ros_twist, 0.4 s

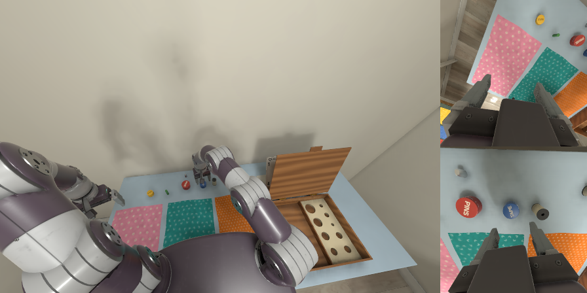R 522 31 103, -2 -1 -100, 20 -98 1, 67. L 308 406 333, 1 0 -100, 34 -94 0, 94. Base. Camera 23 -8 932, 68 -9 -73, -14 -99 0

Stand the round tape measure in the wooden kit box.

right_twist: {linear: {x: 0.031, y: 0.017, z: -0.023}, angular: {x: 0.00, y: 0.00, z: 0.02}}
right_gripper: {position: 0.067}
left_twist: {linear: {x: 0.000, y: 0.000, z: 0.000}, angular: {x: 0.00, y: 0.00, z: 0.00}}
left_gripper: {position: 0.094}
cmd_vel: {linear: {x: 0.000, y: 0.000}, angular: {z: 0.000}}
